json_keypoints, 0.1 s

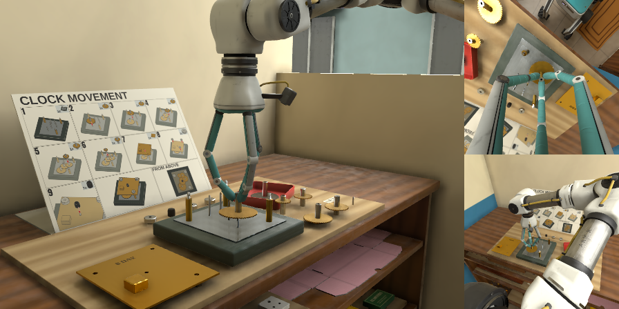R 511 22 104, 0 0 -100, -9 100 0, 7, tips 0 -10 200, 9 5 199, -8 5 200. Base. Camera 31 577 320, 65 -73 -20, -75 -67 0
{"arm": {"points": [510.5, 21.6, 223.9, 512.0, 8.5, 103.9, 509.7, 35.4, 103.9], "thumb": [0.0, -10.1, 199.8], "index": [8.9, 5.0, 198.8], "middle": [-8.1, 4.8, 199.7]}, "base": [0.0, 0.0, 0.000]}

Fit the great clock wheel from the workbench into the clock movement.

{"arm": {"points": [510.9, 21.4, 217.3, 512.1, 11.8, 97.3, 510.3, 31.7, 97.3], "thumb": [0.0, -2.3, 197.1], "index": [1.1, -0.5, 195.2], "middle": [1.1, -2.8, 195.7]}, "base": [0.1, -0.2, 0.000]}
